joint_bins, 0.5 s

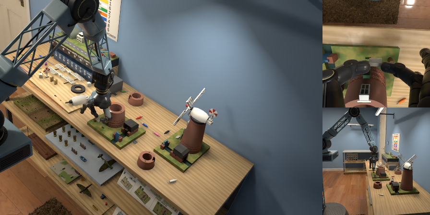R joints 11 42 14 116 -19 25 -71, 636 13 75, -1 2 -100, 2 100 2, 20, tips 0 -24 158, 30 101 173, 0 19 160, -30 100 173. Torso joints 578. Base. Camera -250 -865 1106, 70 41 -58, 60 -78 18

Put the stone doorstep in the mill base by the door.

132 138 126 120 125 126 124 9 128 128 128 128 128 128 128 128 128 128 128 128 128 128 128 128
